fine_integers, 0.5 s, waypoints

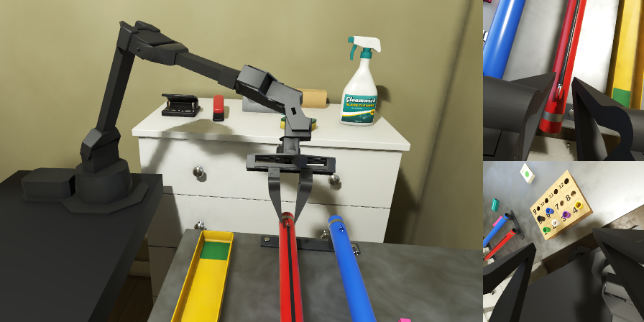R 227 -489 273, 51 17 -84, -33 -87 -37, 66. L 485 177 82, -4 -56 -82, -100 9 -1, 20. Camera 403 -340 397, 0 92 -39, 100 1 3
22718,-48923,27273,-26983,6083,-6954,6600,48543,17672,8181,17861,-19585,5678,1966

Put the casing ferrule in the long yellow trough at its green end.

22713,-48923,27275,-26985,6083,-6947,6600,48622,17707,7348,17996,-19534,5663,1984
